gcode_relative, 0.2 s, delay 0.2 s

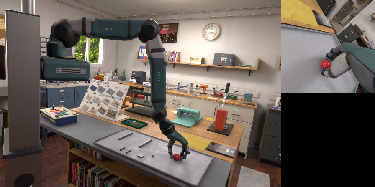R 509 -282 27, -1 0 -100, 83 -56 -1, 27, tips 15 24 124, 24 65 126, 6 67 125. Base. Camera -138 -836 452, 58 80 -16, 82 -57 9

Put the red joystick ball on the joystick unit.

G91 G1 X0.2 Y0.5 Z15.9 A0.0 B0.0 C0.0 S12.1
M100 (middle) 0.1 -1.4 -0.8
